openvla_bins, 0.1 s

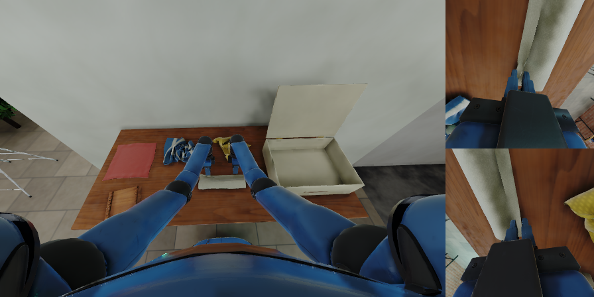R 78 138 930, 1 79 61, -4 -61 79, 12. L -91 147 923, 1 79 61, 4 61 -79, 12. Base. Camera 874, 0 -60 -80

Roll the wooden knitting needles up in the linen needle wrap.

127 129 124 133 128 128 79 129 128 124 134 128 128 80 128 128 128
